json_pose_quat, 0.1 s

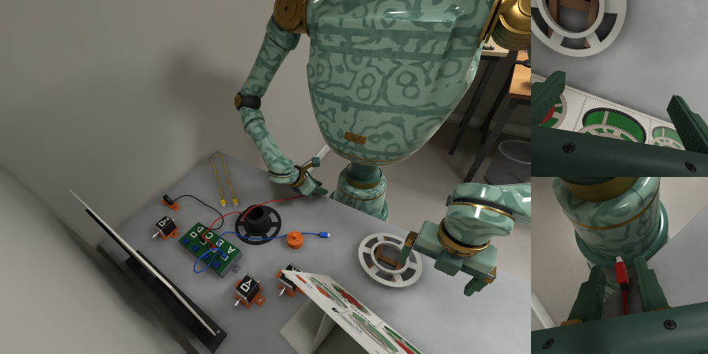R 148 -94 29, -58 38 -72, 55 84 0, 32. L 351 271 150, 1 0 -100, 0 100 0, 110. Base. Camera 714 188 697, -53 -51 -68, -59 79 -13
{"right": {"position": [0.148, -0.094, 0.029], "rotation": [0.357, -0.267, -0.889, -0.106], "gripper": 0.032}, "left": {"position": [0.351, 0.271, 0.150], "rotation": [0.003, 0.001, 1.000, 0.000], "gripper": 0.110}, "base": [0.000, 0.000, 0.000]}

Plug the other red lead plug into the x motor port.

{"right": {"position": [0.148, -0.094, 0.021]}}
